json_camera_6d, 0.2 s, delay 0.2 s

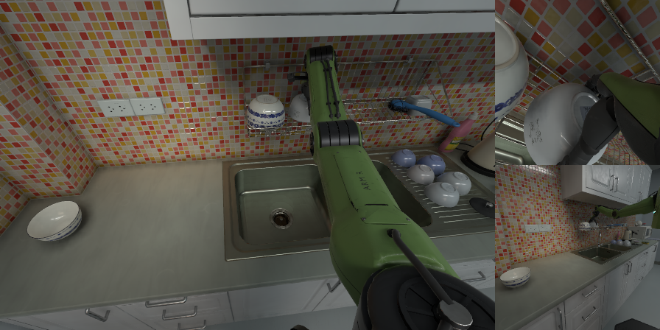R 232 -229 783, 20 71 68, 5 -70 71, 96, tips 15 -15 120, 21 120 114, 4 119 117, -13 114 116. Base. Head -29 43. Camera 702, 0 -73 -68
{"arm": {"position": [0.232, -0.229, 0.783], "rotation": [-0.978, 0.108, 0.179, 0.054, -0.698, 0.714], "gripper": 0.096, "thumb": [0.015, -0.015, 0.120], "index": [0.021, 0.120, 0.114], "middle": [0.004, 0.119, 0.117], "ring": [-0.013, 0.114, 0.116]}, "base": [0.000, 0.000, 0.000], "head": [-0.500, 0.750]}

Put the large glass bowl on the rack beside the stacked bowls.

{"arm": {"position": [0.230, -0.217, 0.796], "rotation": [-0.979, 0.117, 0.168, 0.042, -0.688, 0.724], "gripper": 0.096, "thumb": [0.014, 0.014, 0.125], "index": [0.019, 0.107, 0.119], "middle": [0.004, 0.106, 0.120], "ring": [-0.012, 0.112, 0.117]}, "base": [0.000, 0.000, 0.000], "head": [-0.499, 0.750]}
